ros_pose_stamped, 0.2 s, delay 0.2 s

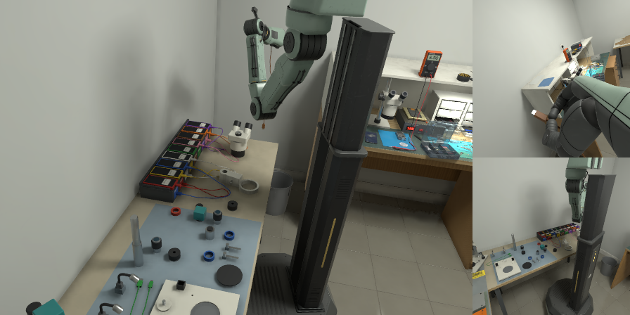R 82 -601 1347, 1 -87 -49, -100 -1 0, 0, tips 23 46 128, 25 64 130, 8 53 77, -13 51 69. Base. Camera 406 1177 1745, -9 -85 -52, -100 7 6
pose: {position: {x: 0.0818, y: -0.6014, z: 1.3467}, orientation: {x: 0.616, y: -0.605, z: 0.358, w: 0.355}}
gripper: {position: 0.0000}
thumb: {thumb_x: 0.0225, thumb_y: 0.0464, thumb_z: 0.1283}
index: {index_x: 0.0254, index_y: 0.0640, index_z: 0.1303}
middle: {middle_x: 0.0080, middle_y: 0.0533, middle_z: 0.0773}
ring: {ring_x: -0.0134, ring_y: 0.0507, ring_z: 0.0692}
base: {forward: 0.0000, left: 0.0000, turn_left: 0.000}

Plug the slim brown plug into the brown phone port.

pose: {position: {x: 0.1255, y: -0.6260, z: 1.3472}, orientation: {x: 0.626, y: -0.577, z: 0.385, w: 0.355}}
gripper: {position: 0.0001}
thumb: {thumb_x: 0.0232, thumb_y: 0.0497, thumb_z: 0.1264}
index: {index_x: 0.0260, index_y: 0.0610, index_z: 0.1285}
middle: {middle_x: 0.0080, middle_y: 0.0532, middle_z: 0.0776}
ring: {ring_x: -0.0134, ring_y: 0.0506, ring_z: 0.0694}
